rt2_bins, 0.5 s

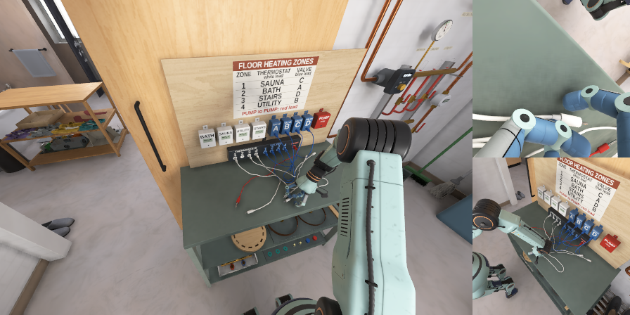R 400 -214 1, -7 43 -90, -15 89 44, 32, tips 0 28 103, 19 11 133, -18 11 132. Base. Camera 53 186 685, 72 -21 -66, -28 -96 0

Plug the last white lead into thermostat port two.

0 120 136 142 128 128 128 197 128 128 128 128 128 128 128 128 128 128 128 128
